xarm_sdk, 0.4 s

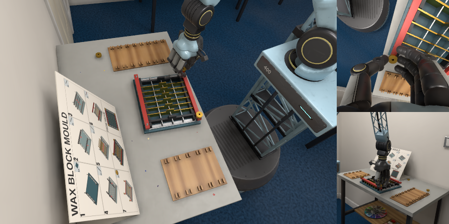R 394 -277 873, 0 0 -100, 100 9 0, 21, tips 0 -23 176, 30 17 176, 0 21 178, -30 16 176. Camera 836 243 1610, -32 -40 -86, -88 46 11
arm.set_servo_cartesian([394.1, -277.3, 872.7, -179.9, -0.1, 94.9])
arm.set_gripper_position(118)
arm.move_thumb(0.0, -23.2, 175.5)
arm.move_index(30.3, 16.9, 176.0)
arm.move_middle(0.0, 21.3, 178.0)
arm.move_ring(-30.3, 16.4, 176.2)

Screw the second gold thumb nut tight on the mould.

arm.set_servo_cartesian([395.6, -274.9, 872.3, -179.8, -0.1, 45.6])
arm.set_gripper_position(30)
arm.move_thumb(0.0, -13.3, 172.3)
arm.move_index(30.3, 17.0, 176.0)
arm.move_middle(0.0, 15.0, 176.0)
arm.move_ring(-30.3, 16.0, 176.2)
